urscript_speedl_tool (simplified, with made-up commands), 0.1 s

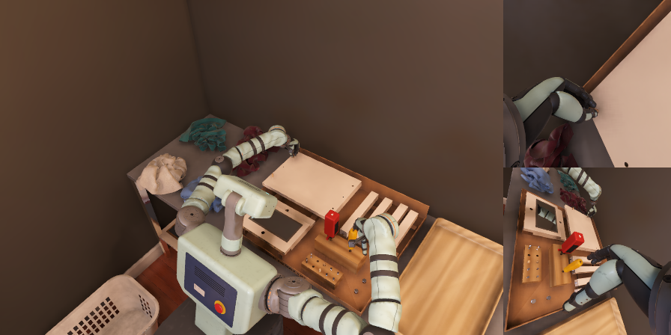R 249 1071 754, 0 100 -1, -8 1 100, 81, tips 13 -10 103, 18 89 104, 3 90 105. L 81 1280 1412, 0 100 0, -66 0 -76, 2, tips 12 -32 104, 19 -44 103, 7 -48 105. Base. Camera 1373, -6 69 72, 100 9 0

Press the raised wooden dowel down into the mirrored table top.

right: speedl(in_tool([0.000, 0.000, 0.000, 0.00, 0.00, 0.00]), a=5)
right: rq_move(0)
right: set_thumb([0.000, 0.000, 0.000])
right: set_index([0.000, 0.000, 0.000])
right: set_middle([0.000, 0.000, 0.000])
left: speedl(in_tool([0.000, 0.000, 0.000, 0.00, 0.00, 0.00]), a=5)
left: rq_move(255)
left: set_thumb([0.009, -0.012, -0.006])
left: set_index([-0.019, -0.011, 0.015])
left: set_middle([-0.012, 0.032, -0.007])
set_base([0.000, 0.000, 0.00])
